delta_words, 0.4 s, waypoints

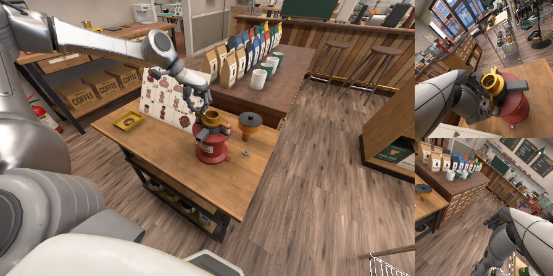R 500 102 77, 0 100 0, 42 0 91, 104, tips 9 -10 133, 25 112 135, 7 113 135, -11 113 131. L -37 332 484, 1 100 1, -100 1 1, 17, tips 16 -33 134, 26 -66 135, 7 -66 135, -11 -47 60. Base. Head 25 45. Camera 547, 0 71 70, 100 0 0

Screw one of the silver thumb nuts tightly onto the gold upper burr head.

R right 1 tipaway 0 L down 1 away 1 cw 51 tipleft 1 close 15t500481494i498510496m500508497r500501500
